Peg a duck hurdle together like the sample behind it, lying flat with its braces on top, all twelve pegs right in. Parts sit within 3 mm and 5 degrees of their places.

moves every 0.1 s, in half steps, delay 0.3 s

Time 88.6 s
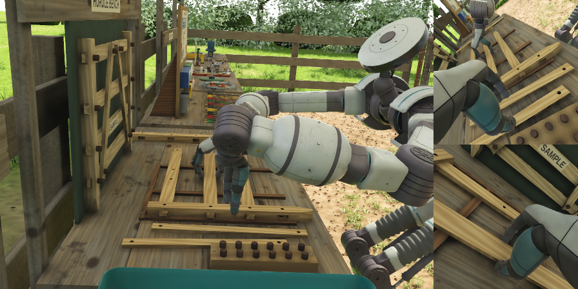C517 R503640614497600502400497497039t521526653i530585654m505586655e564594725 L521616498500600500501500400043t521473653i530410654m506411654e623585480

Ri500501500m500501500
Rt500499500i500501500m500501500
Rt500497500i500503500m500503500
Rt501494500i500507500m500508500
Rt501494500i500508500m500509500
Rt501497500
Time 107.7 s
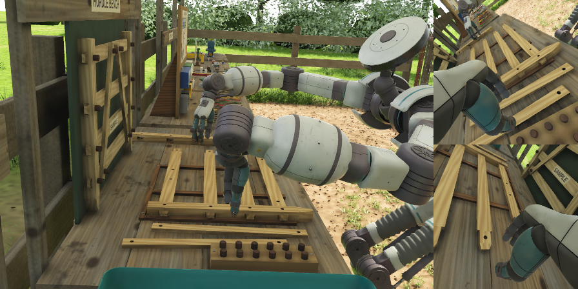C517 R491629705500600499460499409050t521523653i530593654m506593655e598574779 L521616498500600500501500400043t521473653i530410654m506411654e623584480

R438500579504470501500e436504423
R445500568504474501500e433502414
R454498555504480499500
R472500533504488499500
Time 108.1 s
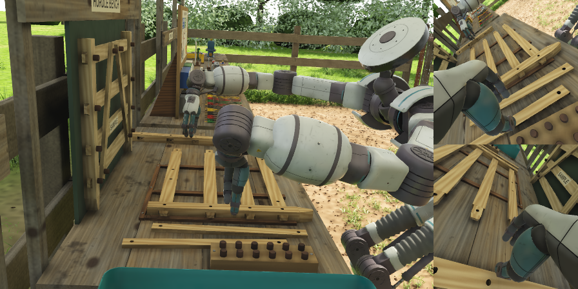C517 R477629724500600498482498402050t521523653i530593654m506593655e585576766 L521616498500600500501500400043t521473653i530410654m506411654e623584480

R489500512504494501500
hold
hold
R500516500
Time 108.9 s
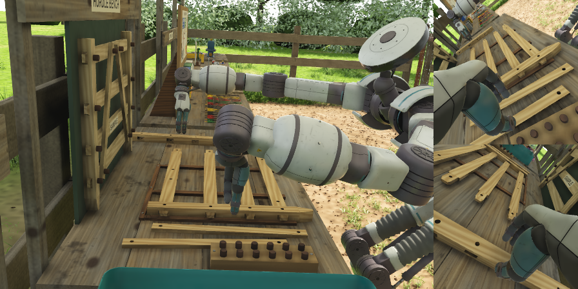C517 R469631734500600500495500400050t521523653i530593654m506593655e576578753 L521615498500600500501500400043t521473653i530410654m506411654e623584480

R502532499
R502522499
hold
hold
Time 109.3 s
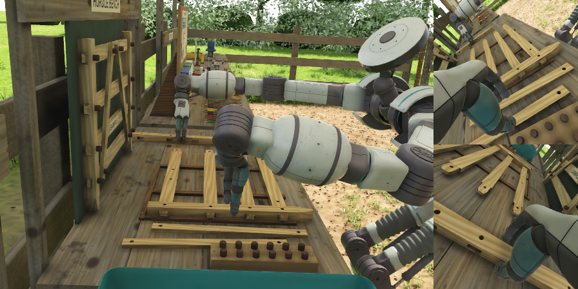C517 R469639734499600501495501400050t521523653i530593654m506593655e576582753 L521615498500600500501500400043t521473653i530410654m506411654e623584480

Rt500501500i500499500m500498500
Rt500505500i500495500m500494500
Rt500508500i500492500m500491500
Rt500510500i500490500m500495500
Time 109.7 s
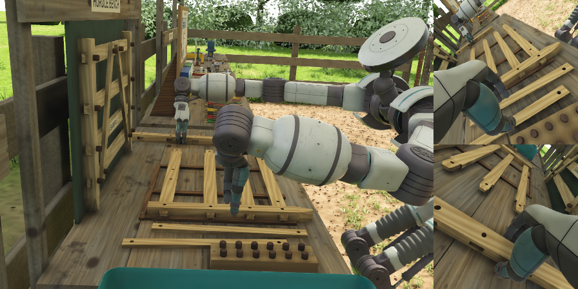C517 R469641734499600501495501400050t521523653i530593654m506593655e576582753 L521616498500600500501500400043t521473653i530410654m506411654e623584480

Rt500503500i500496500m500494500
Rt500503499i500498499m500497499
Rt501516496i500490497m500493497
Rt503528492i500482495m501490496
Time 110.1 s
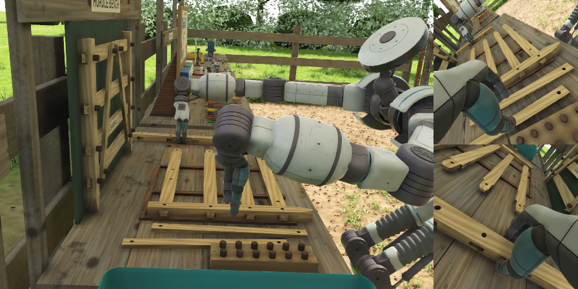C517 R469641734499600501495501400037t521529653i530586655m506587655e576582753 L521616498500600500501500400043t521473653i530410654m506411654e623584480

Rt503532490i499480494m501489496
Rt503532490i499480494m501488496
Ri499479494
hold
Ri500480494
R498494501t503529492i500481495
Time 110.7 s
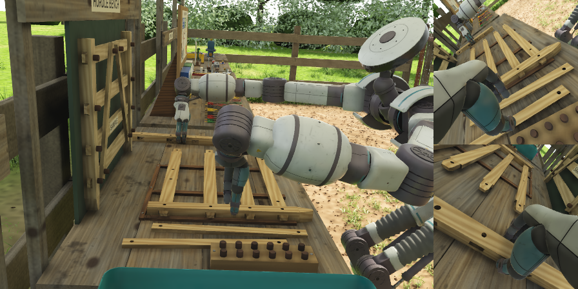C517 R469641734499600501495501400034t521531653i530585654m506585654e576582753 L521616498500600500501500400043t521473653i530410654m506411654e623584480

R498472501t503528492i500482495m500489497e502480499
R503448497t503527492e505470509
R525438484500498500500t502526493i499483496e524468539
R549448469t502524494i499484496m500490497e545476568
R570470456498498501500t502523494i500485496e561486586
R582490446498496501500t502522494i500486496m500491497e564496581
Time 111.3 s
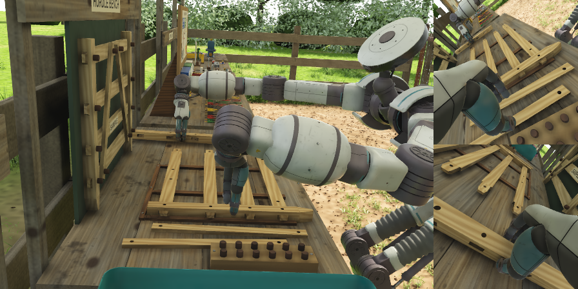C517 R469635734499600501495501400034t522530653i530585654m506585655e578578756 L520616498501600500501500400043t521473653i530410654m506411654e623584480

R587502443t502521494i500487496m501492497e565502572
R587502441498496499500t501521495e552502557
R587502443498496499500e553502551
R587502441498496499500t502523494i500486496m500491497e549502544
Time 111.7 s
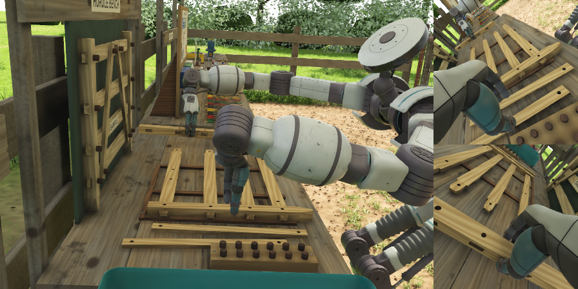C517 R484630724499600502498502400034t522530653i530584654m505585655e591576773 L521615498500600500501500400043t521473653i530410654m506411654e623584480

R587502443498496499500t502525493e542500538
R584506444498496499500e539502532
R570518454498496499500e528506523
R550534466e517512514
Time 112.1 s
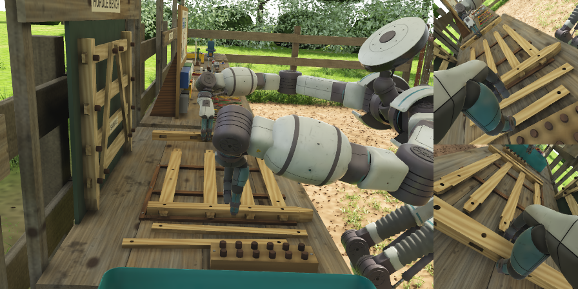C517 R502631712499600502500502400034t522530653i530584654m506585655e601576783 L521616498500600500501500400043t521473653i530410654m506411654e623584480

R528542481e511516509
R509540495e500516500
R500524500
hold
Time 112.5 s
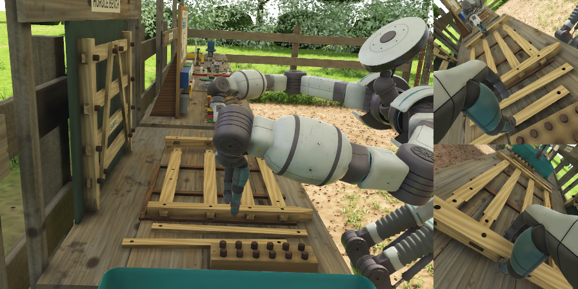C517 R515637703499600502502502400034t522530653i530584654m506585655e606578786 L521616498500600500501500400043t521473653i530410654m506411654e623584480

hold
hold
R502500491502498499500
R503500482
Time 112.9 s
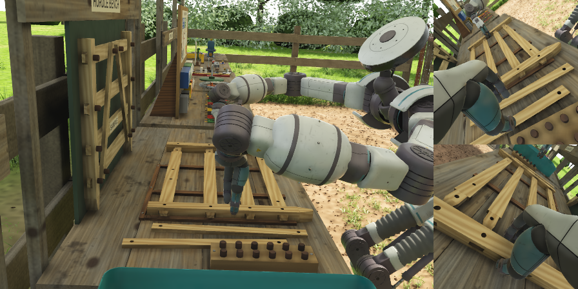C517 R516641703499600501502501400034t522530653i530584654m506585655e606579786 L521616498500600500501500400043t521473653i530410654m506411654e623584480

R503500476
R501500477i499485496
R502500479
R501500481
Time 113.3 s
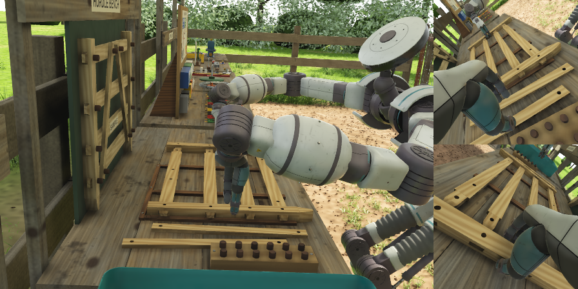C517 R516641701499600502503502400034t522530653i530584654m506585655e605579785 L521616498500600500501500400043t521473653i530410654m506411654e623584480

R500500487
hold
hold
hold
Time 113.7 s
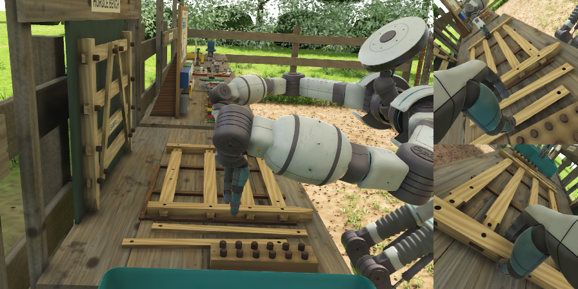C517 R516641697499600502503502400034t522530653i530584654m506584655e603579784 L521616498500600500501500400043t521473653i530410654m506411654e623584480

R500500485
R502500470e486494489
R503500462e486494489
R503500460e486498489
R502500464e483500486
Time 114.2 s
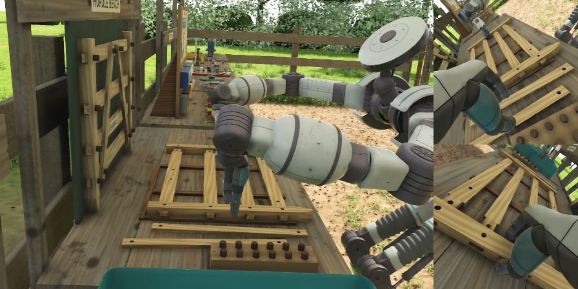C517 R516641695499600502503502400034t522529653i530583654m506584654e602579783 L521615498500600500501500400043t521473653i530410654m506411654e623584480

R502500470i500488496e486498487
R501500481
hold
hold
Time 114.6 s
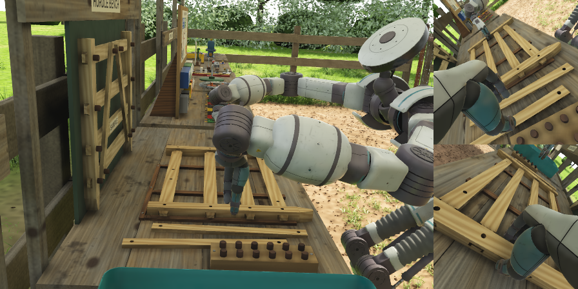C517 R516641688500600502503502400034t521528653i530583654m506583654e599578781 L521615498500600500501500400043t521473653i530410654m506411654e623584480

Rt502528493i500487497
hold
R501500498
R500502500t502521495i500490497m500494498
Rt500507499i500497499m500498499
Rt500499500i500500499m500501500
Ri500501500
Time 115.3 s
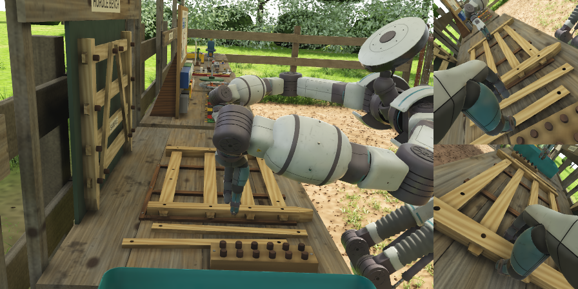C517 R516641687499600502503502400034t522528653i530583654m505584654e599579781 L521616498500600500501500400043t521473653i530410654m506411654e623584480

Rt500499500m500501500
Ri500501500m500501500
Rt500498500i500503500m500503500
Rt500494500i500507501m500508500
Rt500493500i500508501m500509500
Rt500497500m500506500
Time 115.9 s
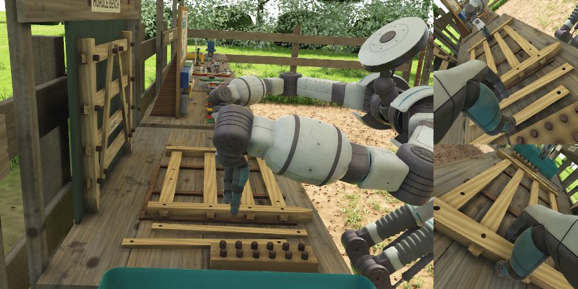C517 R516641687499600502503502400039t521526653i530585654m505585654e599579781 L521616498500600500501500400043t521473653i530410654m506411654e623584480

hold
Rt500502500
Ri500501500
hold
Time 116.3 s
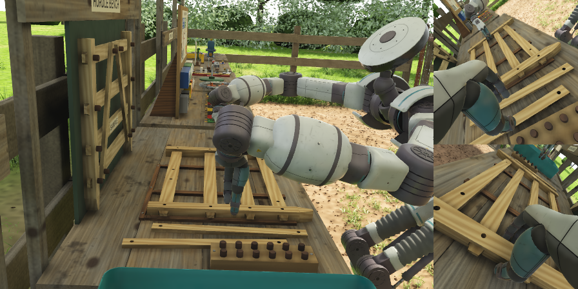C517 R516641687499600502503502400052t521521653i530593655m505594655e599579781 L521616498500600500501500400043t521473653i530410654m506411654e623584480

hold
R500472500 L500512521
R502440501 L499524544500502500500
R509418508500506500500e517468514 L498536565
R518420520500514500500e530464524 L499544575
R533442534500526500500e551472539 L501554575500502500500
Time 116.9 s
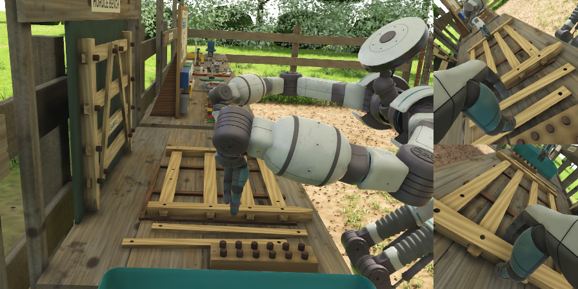C517 R517635687499600502503502400052t521522653i530594655m505594655e600577781 L520618502501600500500500400043t521473653i530410654m506411654e623586480

R543468546500534500500 L500558565
R549484552498536501500 L500558542
R548486550498538501500 L499550519
R548484550500538500500 L499528504
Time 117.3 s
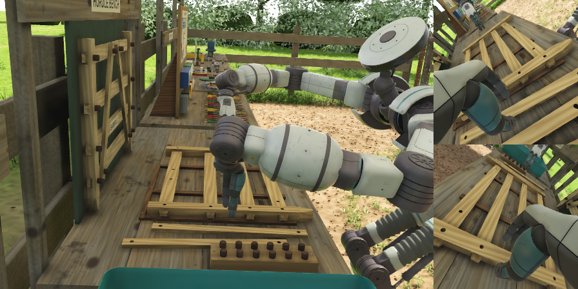C517 R523623693499600502485502401052t521522653i530594655m505594655e610571789 L520629517501600499499499400043t521473653i530410654m506411654e624590480

R550482550500536500500 L500510500
R550484550499536498500
R548486550499538498500
R546484551500538500500
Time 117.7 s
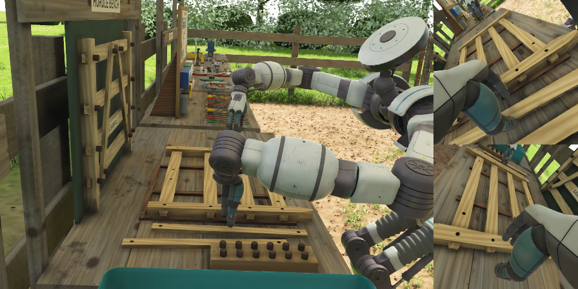C517 R533620704499600502459501409052t521522653i530594655m505594655e629571800 L520636520501600500499500400043t521473653i530410654m506411654e624593480

R548484550500536500500
R550484550500536500500
R548486550500538500500
R548484550500538500500
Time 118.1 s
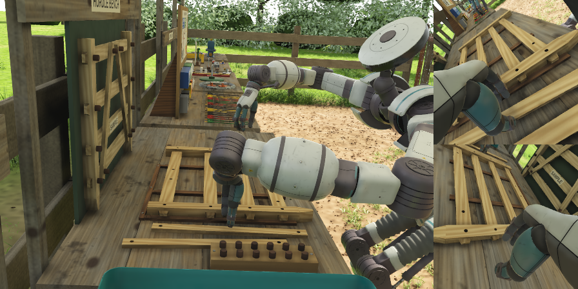C517 R544616715500600501435501424052t521522653i530594655m505594655e647573806 L520636520500600500499500400043t521473653i530410654m506411654e624593480

R548484550500536500500
R548484550500536500500
R549486552500538500500e575520505
R549486552499538498500e571524502 Le499494498
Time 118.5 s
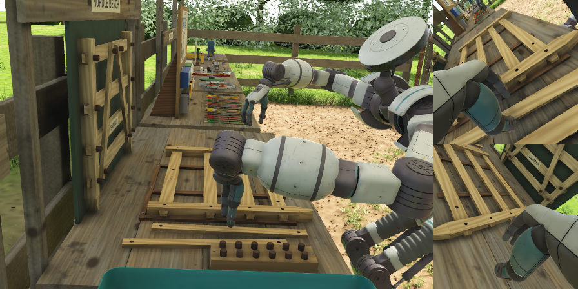C517 R555613726500600501416500445052t521522653i530594655m505594655e665575810 L520636520500600500499500400043t521473653i530410654m506411654e624593480

R546486549499536498500e565522500
R537484541502530499500
R530492531502522499500
R515496514502512499500
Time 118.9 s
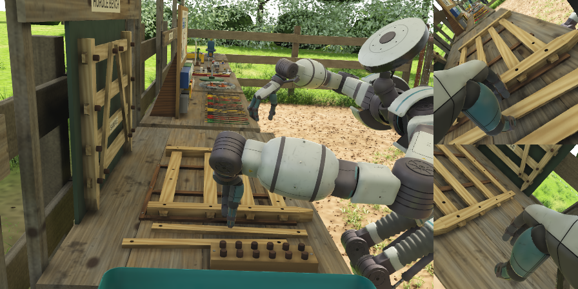C517 R564610736500600500406500467052t521522653i530594655m505594655e678579810 L520636520500600500499500400043t521473653i530410654m506411654e624593480

R504500505
hold
hold
L500514500
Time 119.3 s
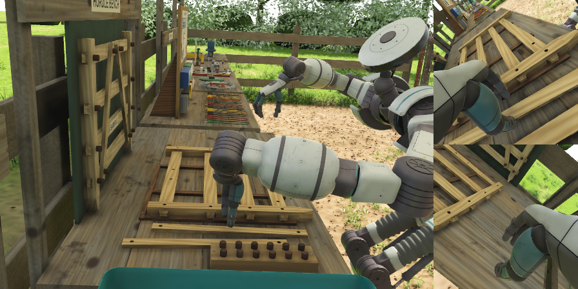C517 R569608741500600500402500481052t521522653i530594655m505594655e687581810 L520636520500600500499500400043t521473653i530410654m506411654e624592480

L500528500
L500534500501500502500
L499530498
L499524498502500501500
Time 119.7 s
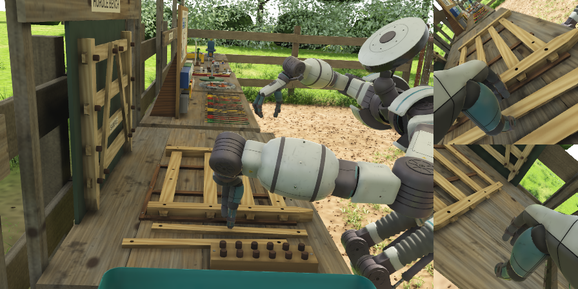C517 R569608741500600501402500481052t521522653i530594655m505594655e686581810 L520639520500600500499500400043t521473653i530410654m506411654e624593480

L502522499
L502514499502500499500
L500506500
Lt500497500i500503500m500504500
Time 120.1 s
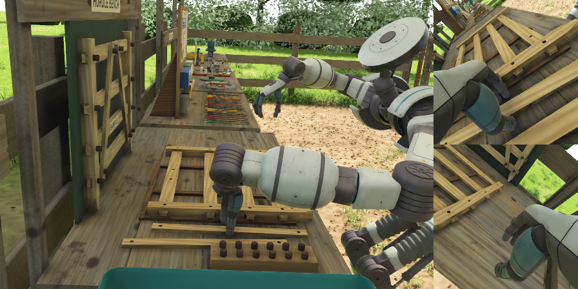C517 R569608741500600501402500481052t521522653i530594655m505594655e686581810 L520644520500600501499501400043t521473653i530410654m506411654e625595480

Lt500493500i500506500m500507500
Lt500490500i500509500m500510500
Lt500489500i500506500m500505500
Lt500494500i500505500m501500500
Lt501494498i500503499m500502499
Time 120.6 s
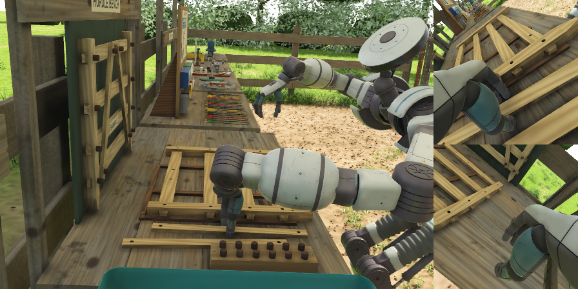C517 R569608741500600501402500481052t521522653i530594655m505594655e686581810 L520644520500600501499501400037t521472653i530414654m506415655e625595480

Lt502482495i500511497m500507497
Lt503471490i499517494m500511496
Lt504468489i499519493m501511496
Li499519494
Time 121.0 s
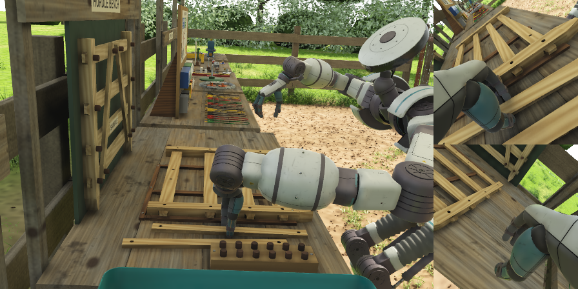C517 R569609741500600501402500481052t521522653i530594655m505594655e686581810 L520644520500600501499501400028t521468653i530419654m506419654e625595480

hold
Lt503469490
Lt503471491
L500488500t503472491i500518494m500510497
L500460500t503473492i500517495
L498434513t502475492i500516495m500509497
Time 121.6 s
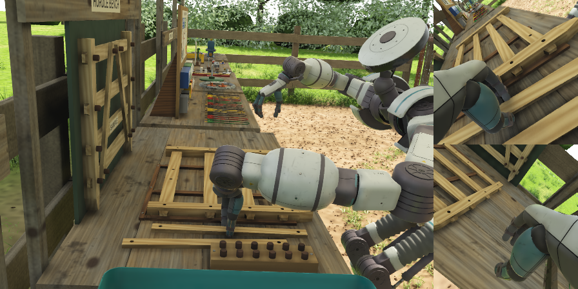C517 R569608741500600501402500481052t521522653i530594655m505594655e686581810 L520645520500600501499501400026t521466653i529420654m506420654e625595480

L499426538500496500500t502476493i500515495
L497444568500494500500e490482503
L494474592500490500500t502477493m500508497e487490506
L492496607500490500500i499514496e486500508
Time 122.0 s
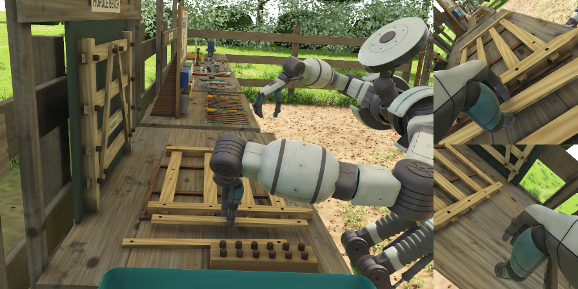C517 R569608741500600501402500481052t521522653i530594655m505594655e686581810 L520633523500600502500502400026t521466653i530420654m506420654e624593480

L493502611500490500500
L493500611502490499500
L494498612502488501500
L494500612502488501500e470504519
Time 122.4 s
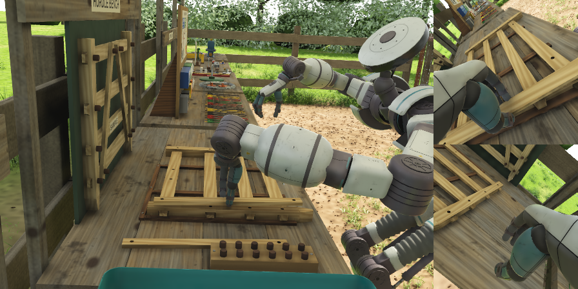C517 R569609741500600501402500481052t521522653i530594655m505594655e686581810 L519630544500600500507500400026t521466653i530420654m506420654e620592482

L496500612501490502500e467502522
L494500612501490502500e464502525
L494502612502488499500
L493500611502488499500
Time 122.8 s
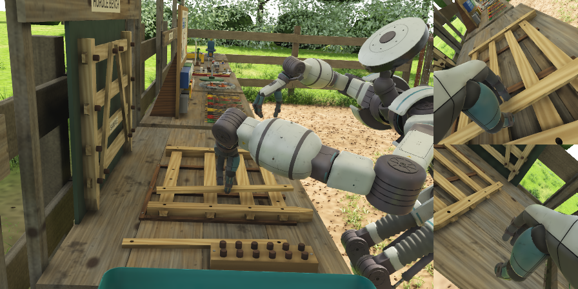C517 R569608741500600501402500481052t521522653i530594655m505594655e686581810 L518630568500600501515501401026t521466653i529420654m505420654e614593486

L493500611501490502500
L493500611501490502500e452500541
L493500611501490502500e450496544
L493498611501490502500e450498548
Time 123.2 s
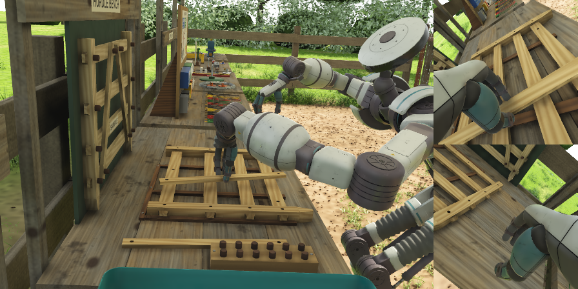C517 R569609741500600501402500481052t521522653i530594655m505594655e686581810 L517630592500600500524500403026t521466653i529420654m505420654e604595494

L496500612501490502500e449500553
L494498612502488501500e448498557
L493500611502488499500e447498562
L493500611501490502500e448496565
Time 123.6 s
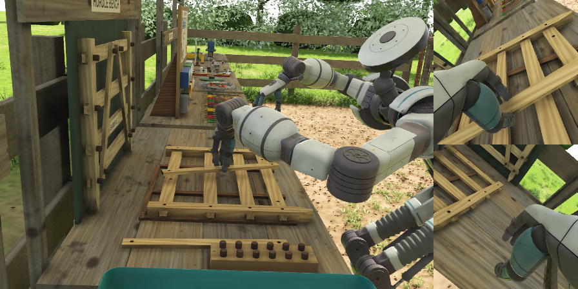C517 R569608741500600501402500481052t521522653i530594655m505594655e686581810 L515630616499600500531500405026t521466653i529420654m505420654e592594505

L495500610501490502500e450494569
L496510593501490502500
L495528562
L498532530
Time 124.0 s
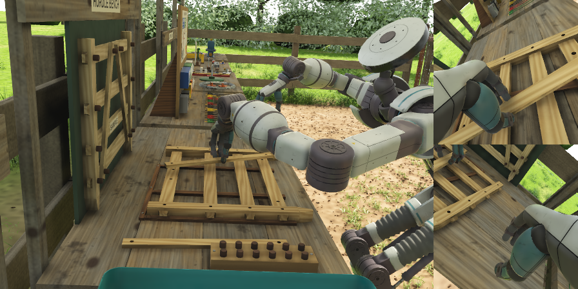C517 R569609741500600501402500481052t521522653i530594655m505594655e686581810 L514631640500600500539500408026t521466653i529420654m505420654e581593519

L498518507
hold
hold
L501500502500498500500
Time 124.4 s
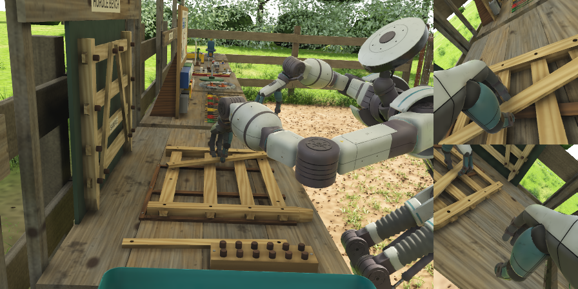C517 R569609741500600501402500481052t521522653i530594655m505594655e686581810 L514635648499600500541500409026t521466653i529420654m505420654e578595525

L500500500
Lt501477493i500515495m501509497
L502502499502502501500
L502508501
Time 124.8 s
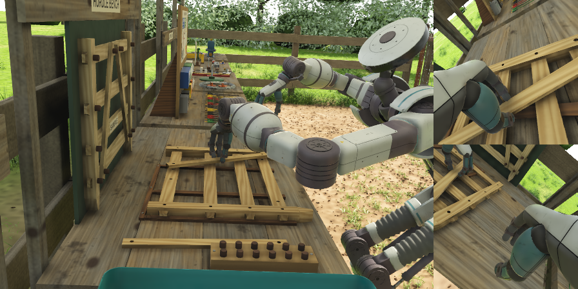C517 R569609741500600501402500481052t521522653i530594655m505594655e686581810 L514636648499600500542501409026t521466653i529420654m505420654e578595525

L502514499502500501500
L500514500502500501500
L500510500
hold
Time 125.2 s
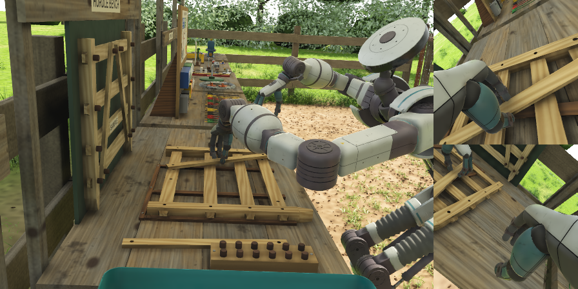C517 R569609741500600501402500481052t521522653i530594655m505594655e686581810 L514637648498600502541502409026t521466653i530420654m506419655e579597524

hold
L499498498500498500500
hold
L500498500500496500500
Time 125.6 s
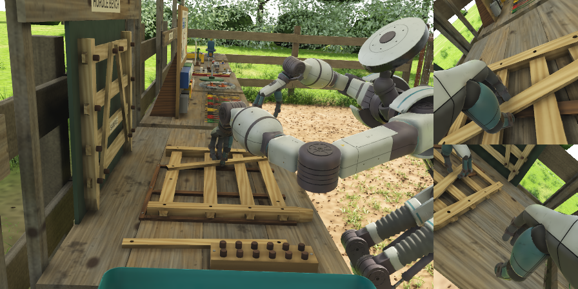C517 R569609741500600501402500481052t521522653i530594655m505594655e686581810 L514638648498600502541503409026t520466653i530420654m506419655e579598524

L500500500
hold
hold
L500500500t501488497i500508498m500505498
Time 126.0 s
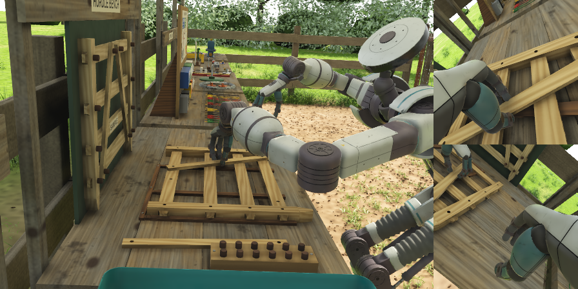C517 R569609741500600501402500481052t521522653i530594655m505594655e686581810 L514638648498600502543503410026t520466653i530420654m506419655e579598524

Lt499500500i500501500m500501500
Lt500501500i500499500m500499500
Li500499500
Lt500500499i500499500m500499500
Li500499500m500499500
Lt500504500i500495500m500494500
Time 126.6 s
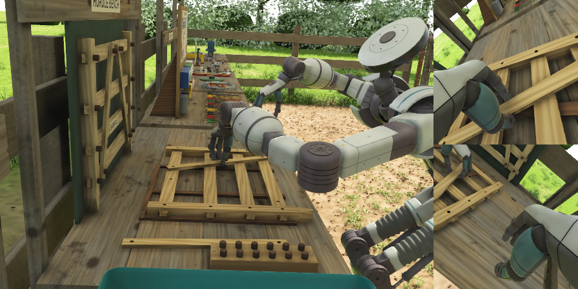C517 R569609741500600501402500481052t521522653i530594655m505594655e686581810 L514638648498600502543503410031t520469653i530418655m506418655e579598524

Lt501507501i500493500m500492500
hold
Lt501502500
hold
Li500499500
hold
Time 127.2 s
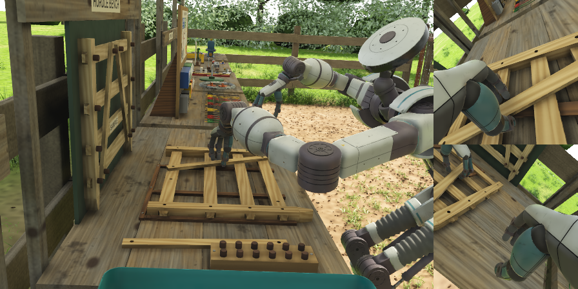C517 R569609741500600501402500481052t521522653i530594655m505594655e686581810 L514638648498600502543503410044t521475653i530411655m506410655e579598524

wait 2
Lm500501499e499480496
Le498456492
Le497442490
Le498438492
Le498436494
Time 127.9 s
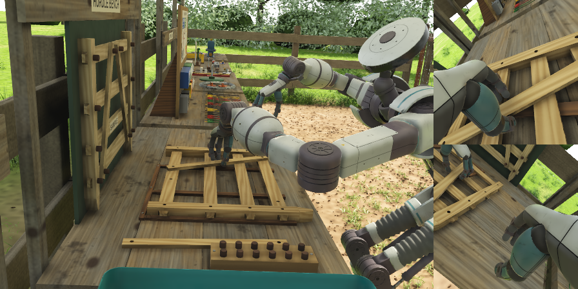C517 R569609741500600501402500481052t521522653i530594655m505594655e686581810 L514638648498600502543503410043t521474653i530410655m506410654e579593523

L501498502e498436499
Le498438501
Le499438502
Le500434506
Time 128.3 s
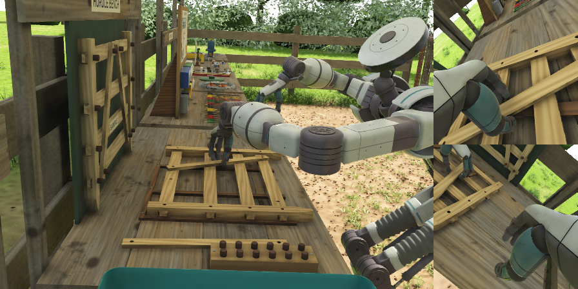C517 R569609741500600501402500481052t521522653i530594655m505594655e686581810 L514638648498600502543503410043t521474653i530410655m506411654e578580522

Le500438508
L500498500e500438513
Le501440512
Le501446512
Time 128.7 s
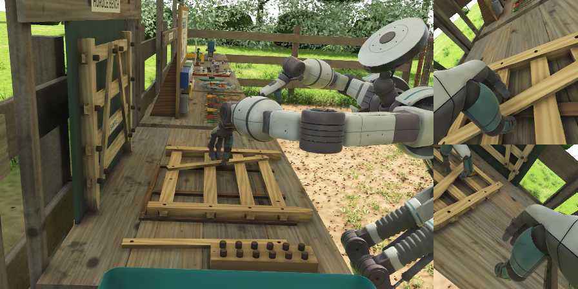C517 R569608741500600501402500481052t521522653i530594655m505594655e686581810 L514638648498600502543503410043t521474653i530410655m506411654e578566524

hold
hold
hold
hold
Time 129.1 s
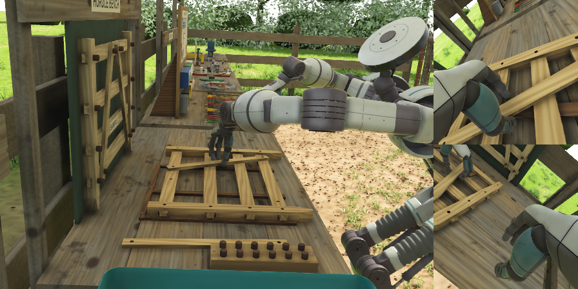C517 R569609741500600501402500481052t521522653i530594655m505594655e686581810 L514638648498600502543503410043t521474653i530410655m506411654e578557526

hold
L499472498e505486496
L500448492e513474488
L496446459500504500500t500497500i500502500e524482468
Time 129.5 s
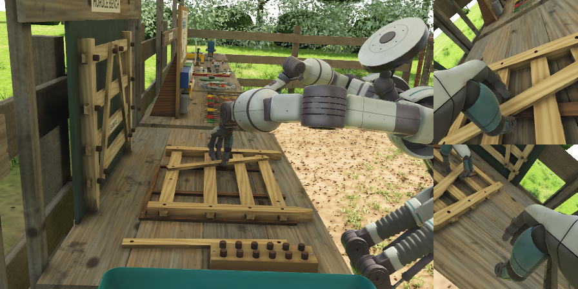C517 R569608741500600501402500481052t521522653i530594655m505594655e686581810 L514638648498600502543503410043t521474653i530410655m506411654e578557526

L496466424500506500500t500499500i500501500e534508444
L491480400500508500500e542522431
L489494393500508500500e543526433
L491506392499508498500e542534438
